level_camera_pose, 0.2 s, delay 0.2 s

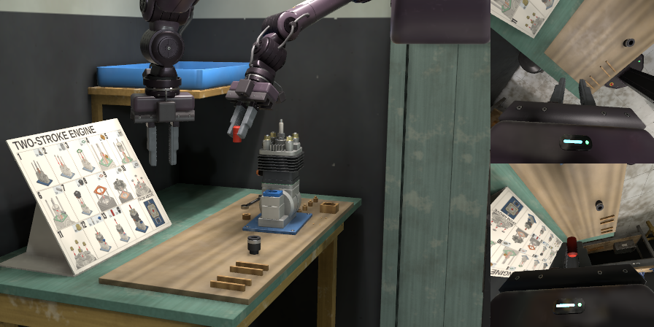R -17 219 1653, -35 82 -45, 79 0 -61, 18. L -154 231 1357, -2 100 7, 96 0 29, 26. Base. Camera 475, 0 17 98, 100 0 0
R496555663465582455579500439018 L462558589498600507596500529026 B500500500

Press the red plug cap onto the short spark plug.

R512545684476582448591500458008 L462558590
